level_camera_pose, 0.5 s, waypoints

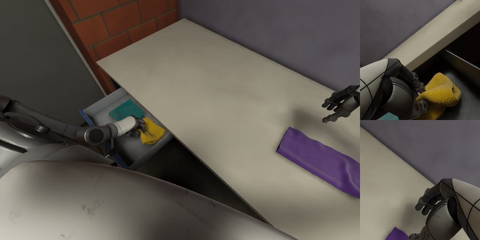R 495 413 289, -8 99 7, 55 -1 83, 46, tips 14 20 134, 25 82 135, 6 82 135, -11 82 131. L -195 661 345, 21 96 21, -68 29 -68, 6, tips 17 -42 134, 26 -63 135, 7 -64 136, -11 -58 132. Base. Head 22 58. Camera 1430, 0 85 53, 100 0 0
R624603322492599507555499583046t500500500i500500500m500500500r500500500 L451665336521596521432529432006t500500500i500500500m500500500r500500500 B500500500 E500500

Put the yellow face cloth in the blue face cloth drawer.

R624603322492599507555499583045t500501500 L451668336522595521433530433000t502481493i497512496m499506497
